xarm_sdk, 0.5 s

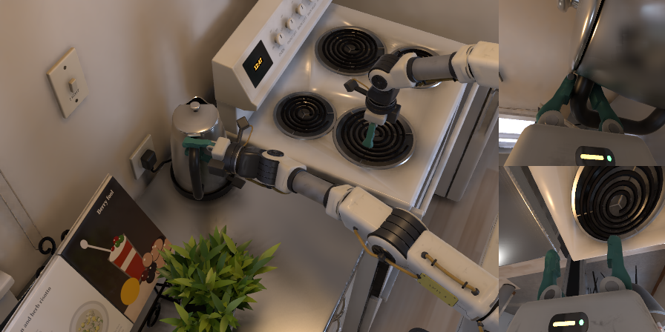R 483 -237 124, 0 0 -100, 0 -100 0, 72. L 814 57 203, 99 12 -5, -4 -4 -100, 15. Camera 280 748 1290, 29 -52 -80, -89 -46 -2
right.set_servo_cartesian([483.0, -237.4, 123.7, 180.0, 0.1, -0.1])
right.set_gripper_position(850)
left.set_servo_cartesian([813.8, 56.6, 202.8, -92.8, -2.2, -82.9])
left.set_gripper_position(172)

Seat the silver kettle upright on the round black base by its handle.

right.set_servo_cartesian([482.6, -237.4, 124.0, 180.0, 0.2, -0.1])
left.set_servo_cartesian([813.7, 56.0, 200.1, -92.9, -2.3, -82.9])
left.set_gripper_position(462)
